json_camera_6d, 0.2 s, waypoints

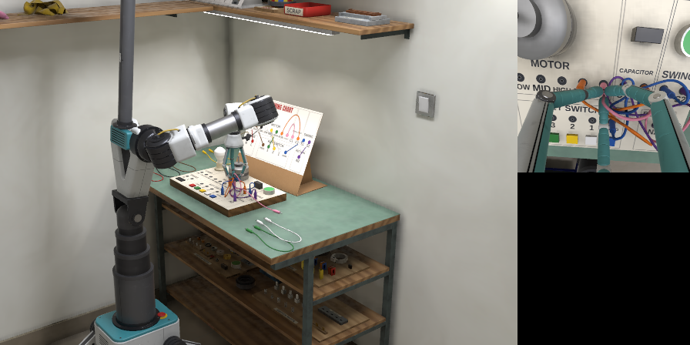R -104 26 2972, 0 94 34, 21 33 -92, 4, tips 0 -8 200, 7 4 200, -9 5 199. Base. Camera 1935, 0 -94 -34
{"arm": {"position": [-0.104, 0.026, 2.972], "rotation": [0.977, -0.075, 0.199, 0.212, 0.329, -0.920], "gripper": 0.004, "thumb": [0.000, -0.008, 0.200], "index": [0.007, 0.004, 0.200], "middle": [-0.009, 0.005, 0.199]}, "base": [0.000, 0.000, 0.000]}

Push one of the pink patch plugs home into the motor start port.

{"arm": {"position": [-0.104, 0.026, 2.972], "rotation": [0.977, -0.075, 0.199, 0.212, 0.329, -0.920], "gripper": 0.001, "thumb": [0.000, -0.009, 0.200], "index": [0.007, 0.004, 0.199], "middle": [-0.005, 0.003, 0.200]}, "base": [0.000, 0.000, 0.000]}
